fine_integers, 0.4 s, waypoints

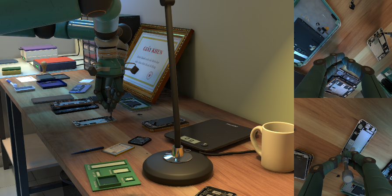R 508 -101 63, 1 0 -100, -51 86 -1, 3, tips 0 -10 145, 12 9 146, -12 12 145. L 563 42 38, -28 -12 -95, -70 -65 29, 0, tips 0 6 145, 12 -4 146, -12 -3 146. Base. Camera 71 -1256 391, 43 87 -25, 89 -45 -2
50841,-10135,6334,-8260,30229,-82,316,0,-959,14518,1152,893,14576,-1152,1241,14535,56329,4172,3783,26489,-11768,-3049,0,0,568,14510,1151,-393,14625,-1152,-318,14633,0,0,0

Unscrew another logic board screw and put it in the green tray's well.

50790,-10210,6622,-8192,30273,-108,0,0,539,13820,1152,398,14430,-1152,-360,13838,56343,4167,3771,26489,-11768,-3052,0,0,388,14444,1151,-241,14542,-1151,-162,14586,-3,2,-1
